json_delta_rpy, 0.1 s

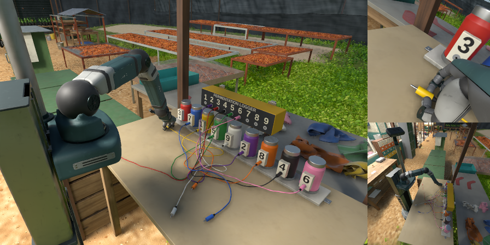R 565 438 855, -8 28 -96, 95 30 1, 1, tips 18 34 105, 19 57 107, 7 44 65. Base. Camera 5 -672 1540, 46 76 -46, 85 -52 0

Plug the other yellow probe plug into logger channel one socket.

{"arm": {"grip": 0.00}}
